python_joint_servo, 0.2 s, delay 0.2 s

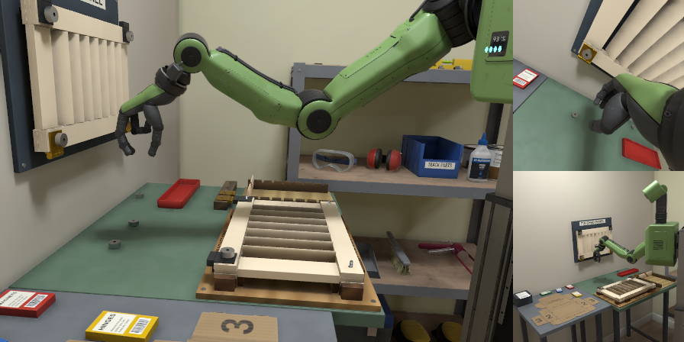R joints 44 20 75 -85 22, 667 -363 212, 0 -2 -100, 85 -53 1, 33, tips 15 23 124, 23 71 125, 6 72 126, -10 40 66. Torso joints 793. Base. Camera 745 459 364, -37 -90 -23, -93 37 4
arm.servo_j([0.761, 0.342, 1.309, -1.490, 0.386])
arm.gripper.move(0.033)
arm.move_thumb(0.015, 0.023, 0.124)
arm.move_index(0.023, 0.071, 0.125)
arm.move_middle(0.006, 0.072, 0.126)
arm.move_ring(-0.010, 0.040, 0.066)
torso.move(0.793)
base.move(0.000, 0.000, 0.000)

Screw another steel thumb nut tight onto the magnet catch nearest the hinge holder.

arm.servo_j([0.762, 0.342, 1.309, -1.490, 0.387])
arm.move_ring(-0.010, 0.040, 0.067)
torso.move(0.762)
